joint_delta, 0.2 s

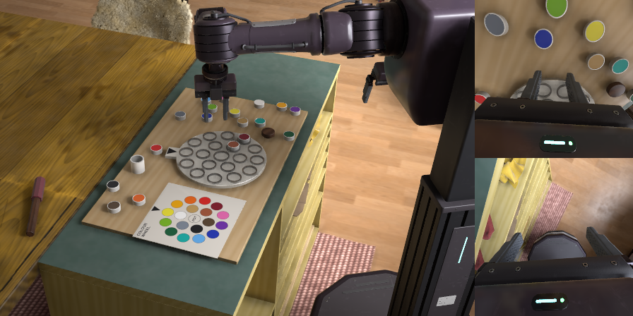R joints 4 12 -45 118 1 -101 45, 376 -24 87, 27 1 -96, 1 -100 -1, 110. L joints 61 79 -80 90 -72 -4 94, 396 463 63, -1 -1 -100, -10 -99 1, 42. Torso joints 722. Base. Camera -1139 719 1100, 78 -16 -61, -19 -98 2

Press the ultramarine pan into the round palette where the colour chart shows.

R500501499500500500501500 L525432490395491502462500 B500500500
